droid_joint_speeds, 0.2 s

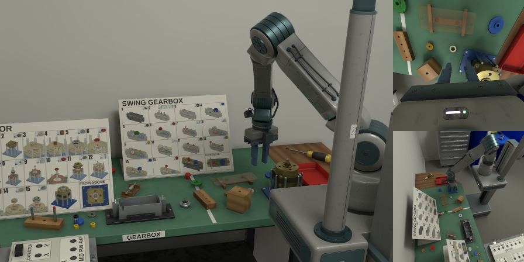R joints -54 44 -45 118 50 40 -44, 479 135 126, -1 0 -100, 33 -94 0, 34. Torso joints 597. Base. Camera -1018 715 846, 91 -21 -36, -22 -97 2

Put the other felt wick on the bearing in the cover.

[0.23, 0.39, 0.49, -0.22, 0.28, -0.31, -0.58, 0.69, -0.001, 0.000, 0.000, 0.00]
